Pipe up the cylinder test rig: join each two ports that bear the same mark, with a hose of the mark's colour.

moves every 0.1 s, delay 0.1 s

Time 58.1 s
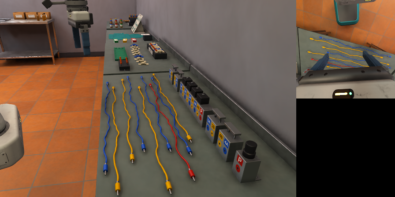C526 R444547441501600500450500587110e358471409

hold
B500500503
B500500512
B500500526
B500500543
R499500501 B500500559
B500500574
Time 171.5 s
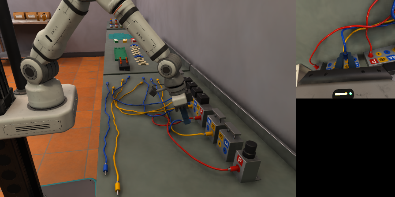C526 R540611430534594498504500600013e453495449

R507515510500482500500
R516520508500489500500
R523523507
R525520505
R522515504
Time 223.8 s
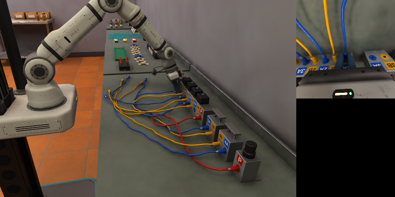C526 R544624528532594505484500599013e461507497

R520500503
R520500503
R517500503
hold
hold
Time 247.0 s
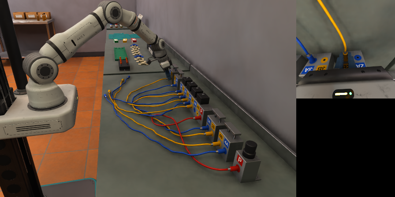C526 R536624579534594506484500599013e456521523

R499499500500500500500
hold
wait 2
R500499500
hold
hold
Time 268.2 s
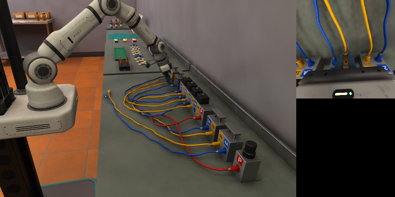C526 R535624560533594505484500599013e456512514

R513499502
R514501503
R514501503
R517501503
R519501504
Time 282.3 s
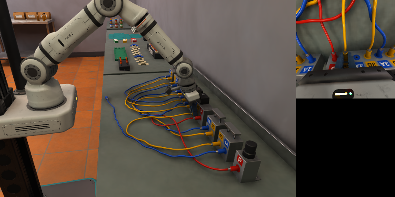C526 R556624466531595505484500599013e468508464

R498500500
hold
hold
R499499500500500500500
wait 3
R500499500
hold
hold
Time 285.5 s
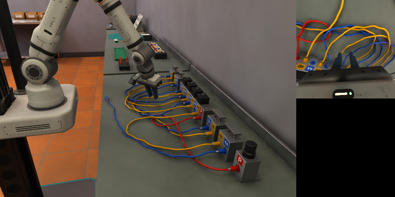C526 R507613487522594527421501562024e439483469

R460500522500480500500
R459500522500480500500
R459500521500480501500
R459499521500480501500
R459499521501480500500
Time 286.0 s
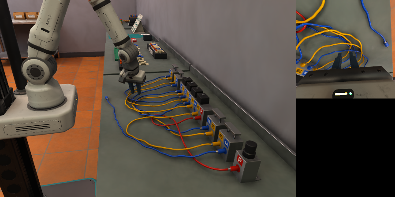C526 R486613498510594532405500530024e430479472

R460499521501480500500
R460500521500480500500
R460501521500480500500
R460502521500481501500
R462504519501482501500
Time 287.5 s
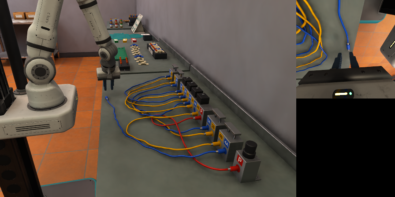C526 R450616517489594533405500470024e420477481

Re482510492
Re480512491
Re480513491
Re482512492
R500500500e486511494
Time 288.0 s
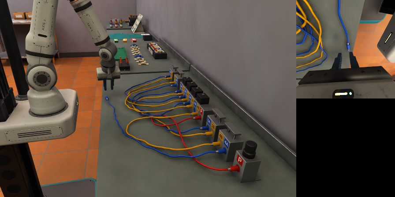C526 R450616517490594533405500470024e412482477

R500501500e492507496
Re497504498
hold
hold
hold
R494507503500497500500
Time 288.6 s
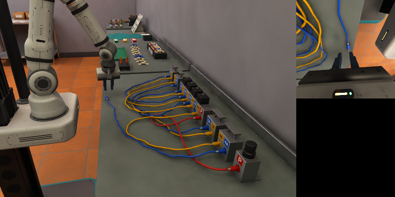C526 R450616517490594533405500470024e408485475

R489513505500494500500
R490514505500495500500
R494510503
R497505501
hold
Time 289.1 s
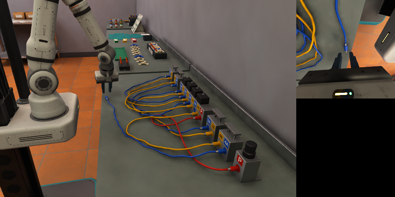C526 R446621519488594532407500464024e411486478

hold
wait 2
R501507501
R502514501
R501512501500499501500
hold
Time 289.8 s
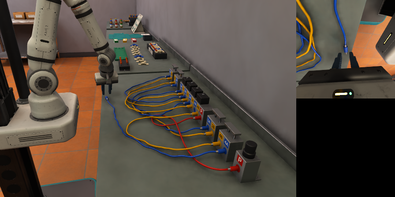C526 R446624519488594532407500464024e415487480

R500500500500500500500
hold
hold
hold
hold
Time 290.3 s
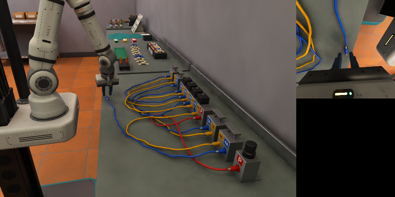C526 R447626519487594532407499464024e417488481

hold
R499503499499499502500
R498507499498499503500
R499511499
R499512500499499501500
R499510500
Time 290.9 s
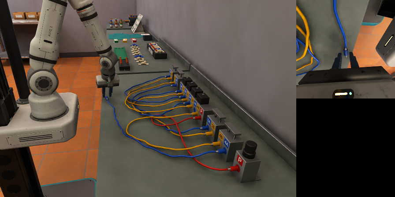C526 R446628519484594530407496463024e420489482

R499507500
hold
R500501499
hold
R500500500500500500476
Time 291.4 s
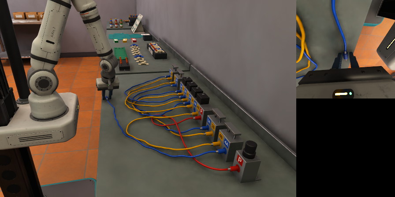C526 R446631519484594530408496462024e423491484

hold
hold
hold
hold
hold
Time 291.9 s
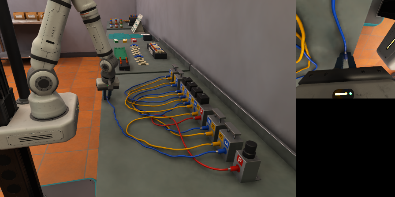C526 R446631519484594530408496462013e423491484

R501496500
R503488499500501500500
R505478498500504500500
R506470496500509500500
R508465495500513500500
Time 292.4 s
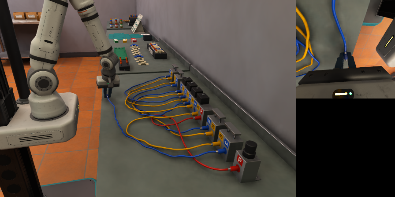C526 R447627519484594530407496464013e419489481

R511462494500517500500
R515462492500519499500
R519464490500519499500
R523468487500519500500
R527472485500520500500
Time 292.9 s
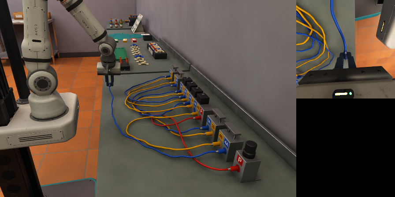C526 R453608515495594534400497493013e399484471

R530476483499520500500
R532480481499520499500
R534485480499520499500
R536489479500520499500
R537492479500519499500
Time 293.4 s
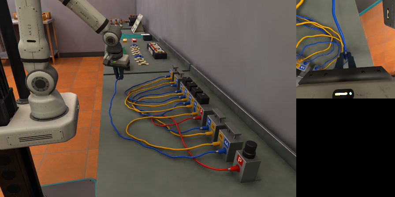C526 R469596506507594533404497528013e394483468

R537494479499519499500
R537497479499520499500
R536499478499520499500
R536500478499519499500
R537501478499519499500
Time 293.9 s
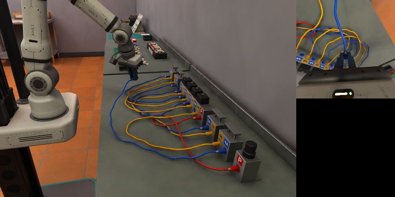C526 R488593495519594528420498560013e402484468

R537503479500520500500
R537504479500520500500
R537505479499520499500
R536506479499519499500
R536510480499519499500
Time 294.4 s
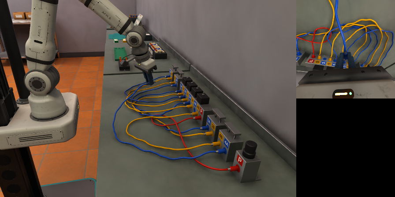C526 R507595484528594520445499584013e415486468

R536513480499520499500
R534519483499520500500
R532525485499519500500
R531533488499515500500
R532538491
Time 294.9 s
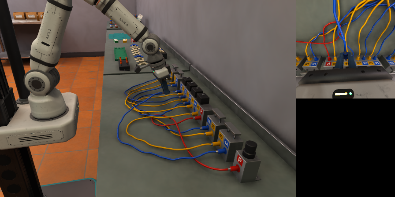C526 R525603475533594508477500597013e432492468

R532538495500502499500
R531532498
R527524501
R523517503
R519511503
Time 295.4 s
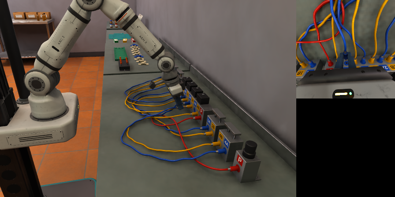C526 R541620472534594505484500599013e451504468

R514505502
R509502502
R503500501
hold
hold
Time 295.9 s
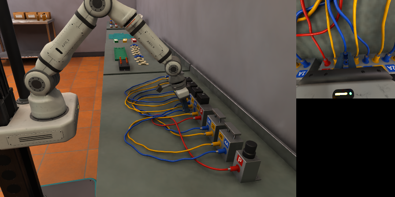C526 R548624474534594505484500599013e457509468

hold
hold
R503499500
R506499501
R509500501
R510500502
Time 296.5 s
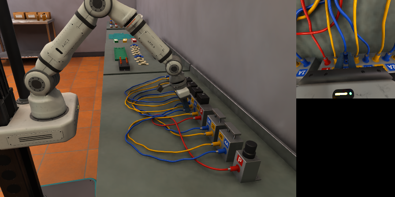C526 R549623474534594505484500599013e457509468

R511500502
R512499502
R514499502
R517500503
R517500503
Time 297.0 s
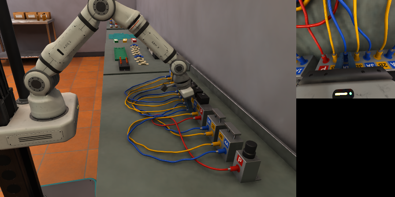C526 R553624474532595505484500599013e460512469

R521500503
R521500503
R521500503
hold
hold
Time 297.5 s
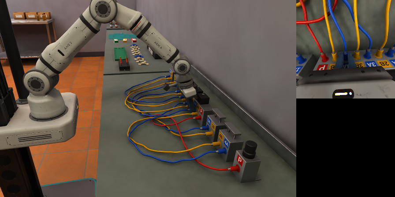C526 R554624475530595505484500599013e462514469

R511499502
R505499501
R500499500
R497499500
R496499499
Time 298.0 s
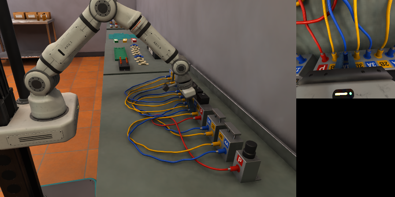C526 R554624475533594505484500599013e461513469

hold
hold
R499499500
hold
hold
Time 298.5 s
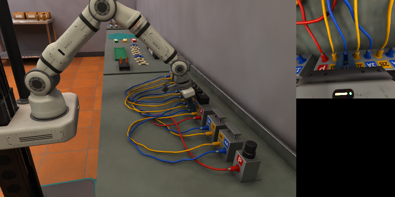C526 R554624475534594505484500599013e461512469

hold
R499499500500500500511
hold
hold
hold
hold
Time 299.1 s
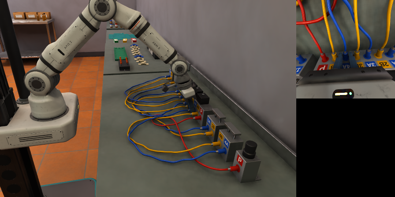C526 R554624475534594505484500599024e460512469

hold
R498497499
R493490499
R488480498
R483470498
R477463496500500500540
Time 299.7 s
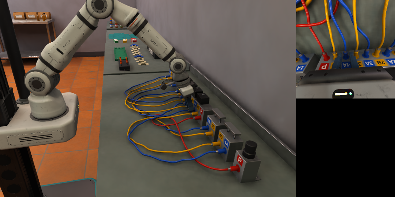C526 R552620474534594505484500599024e457509468

R469459495500500500540
R464458494500500500540
R461460494500500501540
R461463494500500501533
R465467495
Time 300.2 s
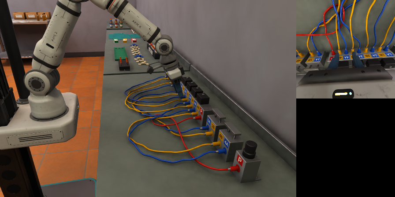C526 R536600472534594505484500599046e437495467

R470471496
R476477496
R480482497
R486487498
R491491499
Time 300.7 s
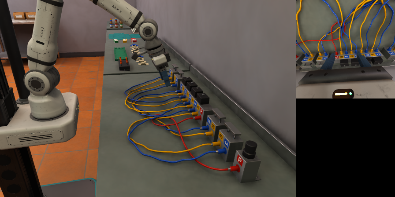C526 R521586469534594506484500599070e419487466

hold
hold
hold
hold
hold
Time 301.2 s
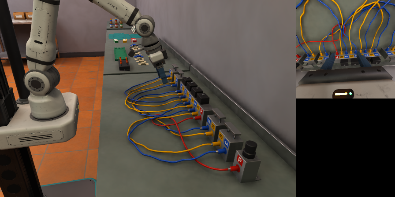C526 R519583469534594505484500599070e416487466

hold
hold
hold
hold
hold
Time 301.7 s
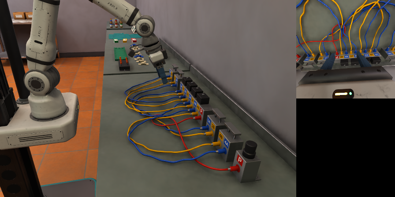C526 R519583469534594505484500599070e416487466

hold
hold
hold
hold
hold
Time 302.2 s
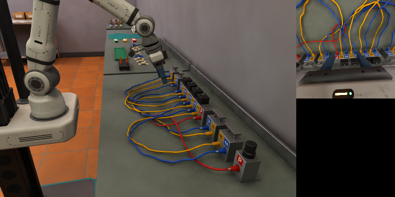C526 R519583469534594505484500599070e416487466

done
